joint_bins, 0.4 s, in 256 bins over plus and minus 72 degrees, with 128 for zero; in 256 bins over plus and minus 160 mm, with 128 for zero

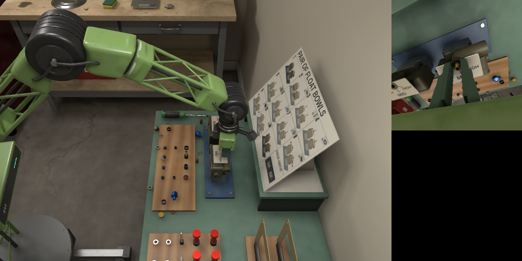R joints 6 43 79 0 58 -169, 972 -99 1013, 0 0 -100, -29 -96 0, 16. Torso joints 610. Base. Camera 740 -722 1866, 14 65 -75, 98 -20 1

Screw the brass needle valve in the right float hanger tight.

128 128 128 128 128 128 0 128 128 128 128
